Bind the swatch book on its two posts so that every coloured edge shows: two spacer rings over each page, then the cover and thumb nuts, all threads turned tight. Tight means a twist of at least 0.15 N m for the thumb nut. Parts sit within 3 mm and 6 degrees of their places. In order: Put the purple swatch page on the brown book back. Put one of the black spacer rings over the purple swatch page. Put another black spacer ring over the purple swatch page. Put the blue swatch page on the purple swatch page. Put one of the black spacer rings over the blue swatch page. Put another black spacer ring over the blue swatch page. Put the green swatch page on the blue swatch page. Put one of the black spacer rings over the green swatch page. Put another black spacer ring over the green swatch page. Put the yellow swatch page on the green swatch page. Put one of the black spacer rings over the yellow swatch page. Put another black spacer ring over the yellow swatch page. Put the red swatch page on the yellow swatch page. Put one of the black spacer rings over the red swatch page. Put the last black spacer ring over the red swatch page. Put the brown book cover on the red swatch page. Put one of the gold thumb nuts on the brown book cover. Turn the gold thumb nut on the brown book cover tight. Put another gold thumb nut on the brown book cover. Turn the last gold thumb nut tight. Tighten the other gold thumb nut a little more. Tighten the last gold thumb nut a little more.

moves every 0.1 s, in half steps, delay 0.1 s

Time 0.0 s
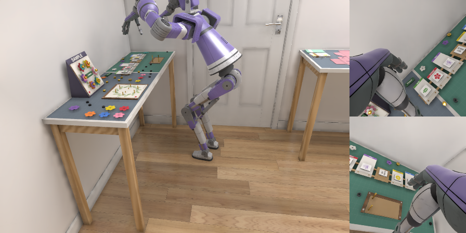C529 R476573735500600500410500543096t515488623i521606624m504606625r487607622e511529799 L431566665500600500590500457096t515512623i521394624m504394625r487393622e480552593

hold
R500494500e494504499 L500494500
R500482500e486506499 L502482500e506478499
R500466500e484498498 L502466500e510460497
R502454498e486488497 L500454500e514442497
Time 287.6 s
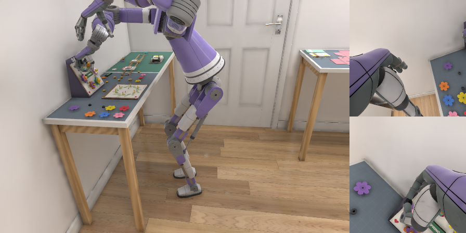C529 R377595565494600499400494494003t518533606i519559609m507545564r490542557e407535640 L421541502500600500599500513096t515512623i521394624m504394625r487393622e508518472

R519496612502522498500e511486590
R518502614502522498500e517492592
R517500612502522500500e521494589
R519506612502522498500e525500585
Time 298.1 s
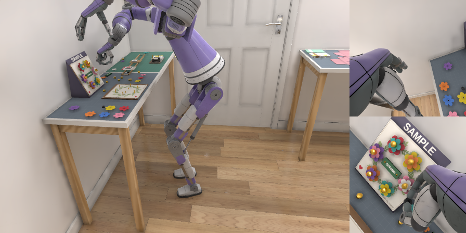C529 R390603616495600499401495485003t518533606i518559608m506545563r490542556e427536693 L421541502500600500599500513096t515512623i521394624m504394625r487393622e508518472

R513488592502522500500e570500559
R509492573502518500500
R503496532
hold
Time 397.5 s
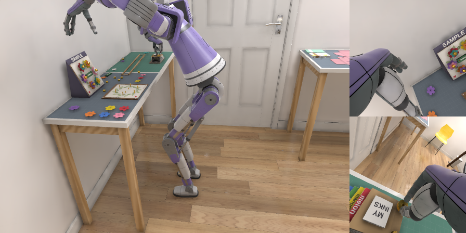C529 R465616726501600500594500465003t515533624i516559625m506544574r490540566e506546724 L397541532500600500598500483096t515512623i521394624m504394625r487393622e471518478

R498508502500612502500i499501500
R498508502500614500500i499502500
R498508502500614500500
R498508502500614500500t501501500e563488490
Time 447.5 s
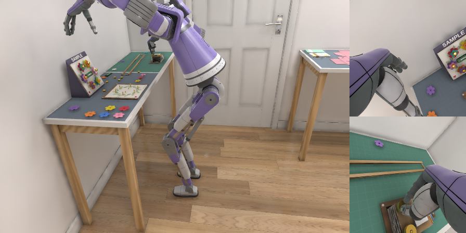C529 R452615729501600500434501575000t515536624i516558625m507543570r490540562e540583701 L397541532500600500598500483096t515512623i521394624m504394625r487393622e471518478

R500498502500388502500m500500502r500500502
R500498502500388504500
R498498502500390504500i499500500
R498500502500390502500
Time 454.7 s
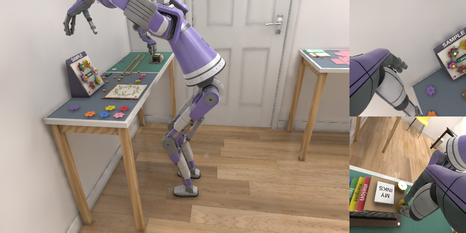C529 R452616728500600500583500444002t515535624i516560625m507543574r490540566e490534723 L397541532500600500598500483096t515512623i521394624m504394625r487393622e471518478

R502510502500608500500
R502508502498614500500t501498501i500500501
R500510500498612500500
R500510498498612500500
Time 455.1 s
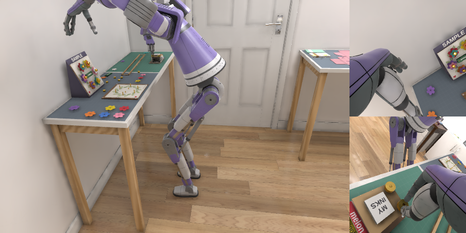C529 R452616728499600501533501406002t514535624i516561625m507543574r490540566e501541724 L397541532500600500598500483096t515512623i521394624m504394625r487393622e471518478

R500510500498612500500t502497501e610614467
R502510500498614500500e605596455
R504512500498614498500e598574448
R504512500498614500500e592560443
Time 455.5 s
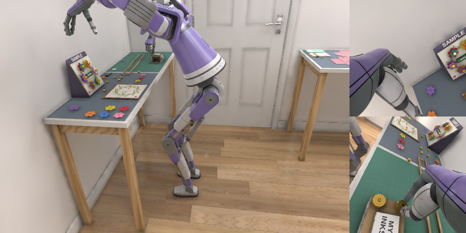C529 R451616728499600501456501410003t514534624i516560626m507543574r490540566e523562718 L397541532500600500598500483096t515512623i521394624m504394625r487393622e471518478

R504512502498614500500
R504510500498612500500t504499501
R504510500498612500500
R504510498498608502500i499500499
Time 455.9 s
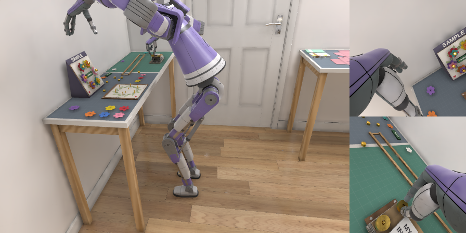C529 R451616729501600501402501478003t513534624i516561626m507543574r490540566e540571708 L397541532500600500598500483096t515512623i521394624m504394625r487393622e471518478

R504512498500608502500t505498501
R502512496500606502500t505497501i500499499e507540471
R500512496498610500500e484552482
R500512498498610500500i500498500e460548500
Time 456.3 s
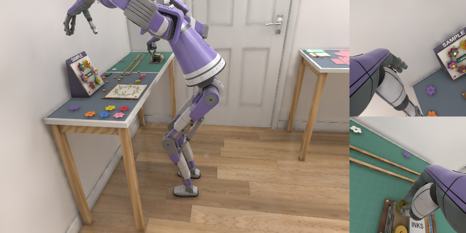C529 R452616729501600501414500551002t514535624i515561625m507543574r490540566e546575701 L397541532500600500598500483096t515512623i521394624m504394625r487393622e471518478

R500512498500614500500t505495502e440542516
R498510498500608500500t506495502e427532529
R498502498500576500500e441516526
R500494498500532500500i500498499
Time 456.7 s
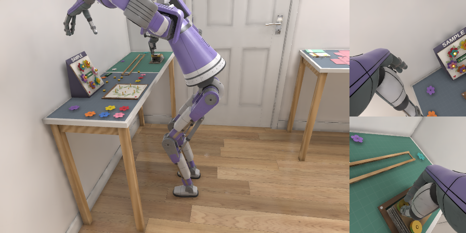C529 R452616729501600500474500597002t515534625i515560626m507543574r490540566e535583704 L397541532500600500598500483096t515512623i521394624m504394625r487393622e471518478

R500492498500472500500t504496501
R500494498500424500500t498501499
R502498500500398502500t496503499i500501501
R502500502500392502500t496503499
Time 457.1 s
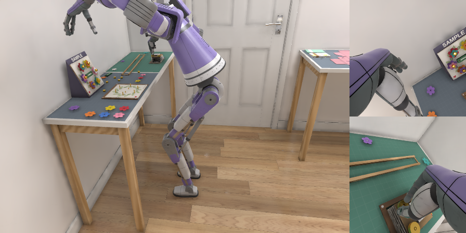C529 R452615728501600500448501585005t518531625i516559625m507543574r490540566e537583703 L397541532500600500598500483096t515512623i521394624m504394625r487393622e471518478

R500498504500390502500
R498498502500390502500
R498498502500390504500
R498498502500392504500
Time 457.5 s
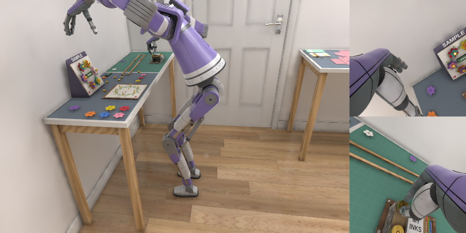C529 R452615728502600500403501523003t515533625i516560626m507543574r490540566e546574701 L397541532500600500598500483096t515512623i521394624m504394625r487393622e471518478

R498498502500390502500
R498500500500388502500
R498500500500390502500
R500500498500390500500
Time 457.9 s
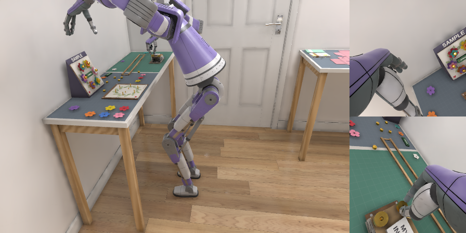C529 R452615728500600500415500447003t515533625i516560626m507543574r490540566e538569710 L397541532500600500598500483096t515512623i521394624m504394625r487393622e471518478

R500498498500388500500
R500500500500390500500
R500498500500390500500
R500500500502392500500
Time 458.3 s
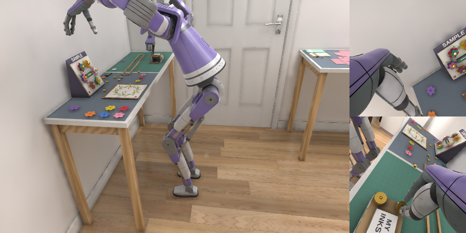C529 R452615728499600500471500404003t515533625i516560626m507543574r490540566e519558720 L397541532500600500598500483096t515512623i521394624m504394625r487393622e471518478

R500498502502390500500e394400517
R502500500500390500500
R500502498500390500500e426456496
R500500500500390500500
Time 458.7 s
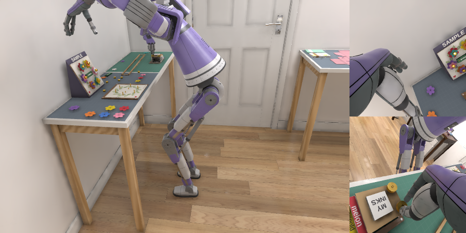C529 R452615728500600500556500417003t515533625i516560626m507543574r490540566e499539724 L397541532500600500598500483096t515512623i521394624m504394625r487393622e471519478

R500500500500426500500
R500498500500468500500
hold
R500500500500500500500
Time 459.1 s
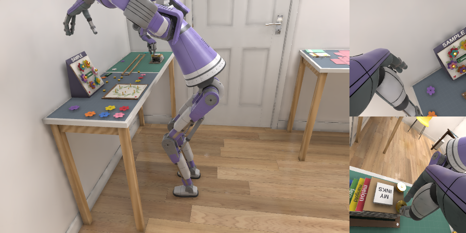C529 R452615728500600500586500448003t515533625i516560626m507543574r490540566e491535723 L397541532500600500598500483096t515512623i521394624m504394625r487393622e471518478

R500502500e490488499
R500508500
R500516500500504500500
R500516500500536500500
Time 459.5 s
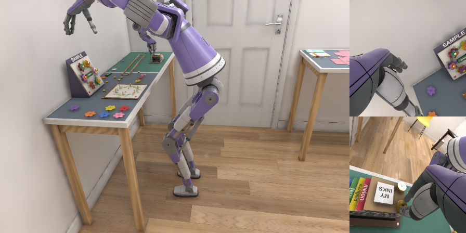C529 R452615728500600500586500448003t515533625i516560626m507543574r490540566e490533722 L397541532500600500598500483096t515512623i521394624m504394625r487393622e471518477

R498508500500578502500
R500508502500604502500
R500506502500612500500
R500508502498612500500
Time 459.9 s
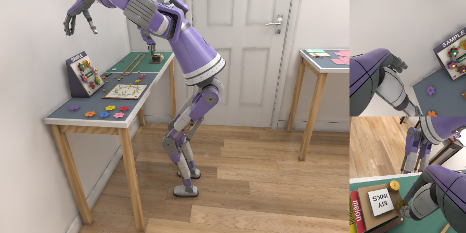C529 R452617728499600500546501411003t514534624i516560626m507543574r490540566e495537723 L397541532500600500598500483096t515512623i521394624m504394625r487393622e471518477

R500508500498612500500t501500500
R500508498498610500500i499500499e614612471
R500508500500612500500e605602458
R502508500500614500500t502501500e600580450
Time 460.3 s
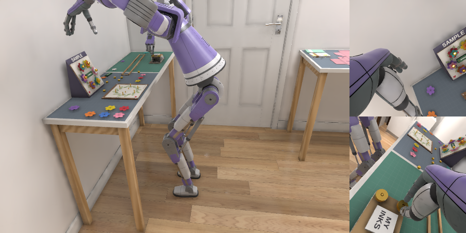C529 R451617728500600500468500405003t514533624i516560625m507543574r490540566e517555721 L397541532500600500598500483096t515512623i521394624m504394625r487393622e471518477

R502508500500612500500i499501500e592560445
R502508502498612500500e586544445
R502508500498610502500t503501500
R502508500500610502500t504500500
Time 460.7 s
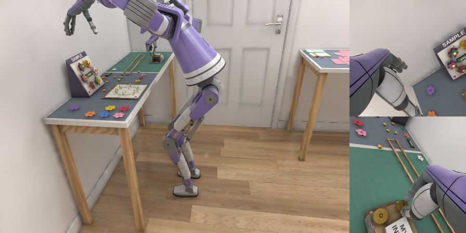C529 R451617729501600501410501456003t513534624i516561625m507543574r490540566e536567711 L397541532500600500598500483096t515512623i521394624m504394625r487393622e471518477

R502508498500610502500e549532449
R502508498498606502500e525552452
R500508498498606502500i500499500e506560460
R500508498500608500500e484556476
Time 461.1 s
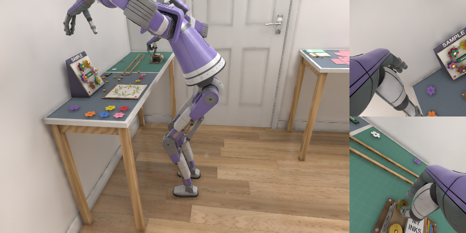C529 R452617729501600501405500531003t514534624i515561625m507543574r490540566e546574701 L397541532500600500598500483096t515512623i521394624m504394625r487393622e471518477

R500508496500612500500t505500501
R498508496500610500500i500498500
R498508498500614500500t505499501i500497500e426528531
R498502498500586500500e436508534
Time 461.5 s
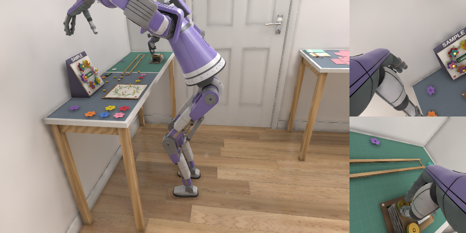C529 R452617729501600500455500589003t514535624i515562626m507543574r490540566e539584699 L397541532500600500598500483096t515512623i521394624m504394625r487393622e471518477

R498492498500542500500
R498492498500484500500i500497499
R500494498498430500500t500499500i500497500e553496473
R502498500500400500500t497500500i500501500
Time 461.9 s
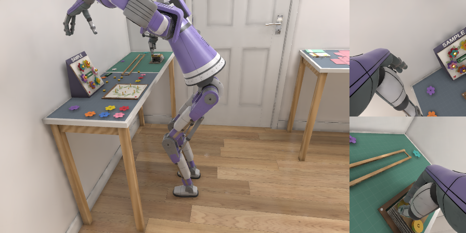C529 R452616728501600500469500595003t519533625i516559625m507543574r490540566e532585703 L397541532500600500598500483096t515512623i521394624m504394625r487393622e471518477

R502498502500390502500
R500498502500386502500t497501500
R500498502500386504500
R498498502500390504500e502458524
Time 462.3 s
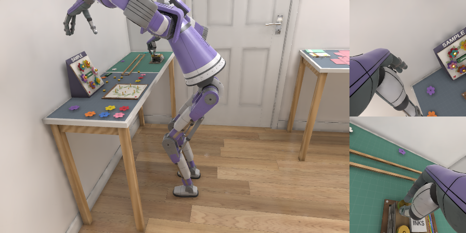C529 R452616728502600500410501544003t515533625i516560625m507543574r490540566e544579699 L397541532500600500598500483096t515512623i521394624m504394625r487393622e471518477

R498498502500390502500
R498498502500390502500
R498498502500388502500
R498500500500388502500
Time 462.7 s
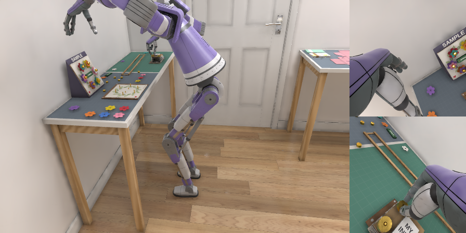C529 R452615729500600501406500467003t515534625i516560625m507543574r490540566e541571706 L397541532500600500598500483096t515512623i521394624m504394625r487393622e471518477

R498500498500388500500
R498500498500388500500
R500498498500388500500
R500498500500388500500e397398544
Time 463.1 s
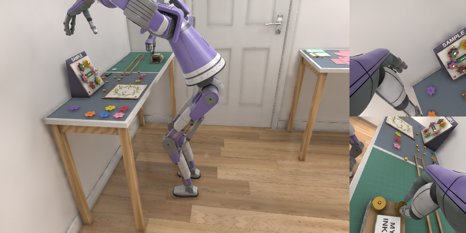C529 R451615728500600500459500409003t515534625i516560625m507543574r490540566e525563717 L397541532500600500598500483096t515512623i521394624m504394625r487393622e471518477

R502498502500388500500
R502498502502388500500e386384518
R502500500500390500500
R500502498500390500500e420456496
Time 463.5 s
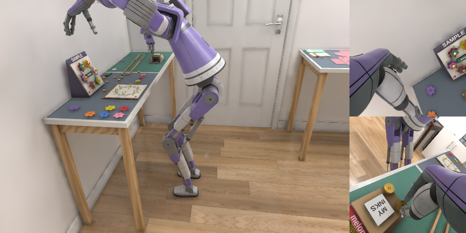C529 R452615728500600500538500407003t515534625i516560625m507543574r490540566e502540724 L397541532500600500598500483096t515512623i521394624m504394625r487393622e471518477

R500500500500390502500
R500500500500414500500
R500500500500458500500
hold
